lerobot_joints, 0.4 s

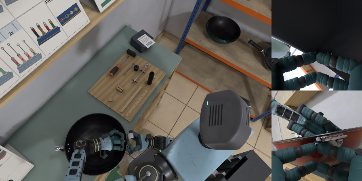R joints -27 -5 -42 89 136 -38 -58, 272 189 62, 50 81 31, 87 -47 -16, 0, tips 19 -8 109, 19 8 109, -19 6 111, -19 -7 113. L joints 74 80 -114 110 -19 66 4, 283 174 94, -30 -93 -23, 80 -11 -60, 0, tips 19 6 108, 19 -8 110, -19 -5 108, -19 5 108. Torso joints 725. Base. Camera 105 348 1090, 32 -34 -88, -60 -80 9
{"right_j1.pos": -26.5, "right_j2.pos": -4.7, "right_j3.pos": -41.7, "right_j4.pos": 88.7, "right_j5.pos": 136.2, "right_j6.pos": -38.5, "right_j7.pos": -58.1, "right_grip.pos": 0, "right_thumb_x.pos": 18.6, "right_thumb_y.pos": -7.5, "right_thumb_z.pos": 109.1, "right_index_x.pos": 18.6, "right_index_y.pos": 7.7, "right_index_z.pos": 109.1, "right_middle_x.pos": -18.6, "right_middle_y.pos": 6.3, "right_middle_z.pos": 110.6, "right_ring_x.pos": -18.6, "right_ring_y.pos": -6.6, "right_ring_z.pos": 112.6, "left_j1.pos": 74.0, "left_j2.pos": 79.5, "left_j3.pos": -114.1, "left_j4.pos": 109.9, "left_j5.pos": -18.9, "left_j6.pos": 66.4, "left_j7.pos": 4.2, "left_grip.pos": 0, "left_thumb_x.pos": 18.6, "left_thumb_y.pos": 6.1, "left_thumb_z.pos": 108.4, "left_index_x.pos": 18.6, "left_index_y.pos": -7.6, "left_index_z.pos": 109.8, "left_middle_x.pos": -18.6, "left_middle_y.pos": -5.0, "left_middle_z.pos": 108.2, "left_ring_x.pos": -18.6, "left_ring_y.pos": 4.9, "left_ring_z.pos": 107.9, "t1.pos": 725.1, "forward.pos": 0.0, "left.pos": 0.0, "turn_left.pos": 0.0}

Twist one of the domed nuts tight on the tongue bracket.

{"right_j1.pos": -26.4, "right_j2.pos": -4.8, "right_j3.pos": -41.8, "right_j4.pos": 88.7, "right_j5.pos": 136.1, "right_j6.pos": -38.3, "right_j7.pos": -58.0, "right_grip.pos": 7, "right_thumb_x.pos": 18.6, "right_thumb_y.pos": -12.7, "right_thumb_z.pos": 108.8, "right_index_x.pos": 18.6, "right_index_y.pos": 12.8, "right_index_z.pos": 108.8, "right_middle_x.pos": -18.6, "right_middle_y.pos": 11.7, "right_middle_z.pos": 110.7, "right_ring_x.pos": -18.6, "right_ring_y.pos": -12.1, "right_ring_z.pos": 112.0, "left_j1.pos": 74.0, "left_j2.pos": 79.5, "left_j3.pos": -114.2, "left_j4.pos": 110.0, "left_j5.pos": -18.9, "left_j6.pos": 66.4, "left_j7.pos": 4.4, "left_grip.pos": 0, "left_thumb_x.pos": 18.6, "left_thumb_y.pos": -3.8, "left_thumb_z.pos": 101.4, "left_index_x.pos": 18.6, "left_index_y.pos": 7.6, "left_index_z.pos": 95.6, "left_middle_x.pos": -18.6, "left_middle_y.pos": 7.8, "left_middle_z.pos": 96.5, "left_ring_x.pos": -18.6, "left_ring_y.pos": -8.1, "left_ring_z.pos": 96.9, "t1.pos": 725.2, "forward.pos": 0.0, "left.pos": -0.1, "turn_left.pos": 0.0}
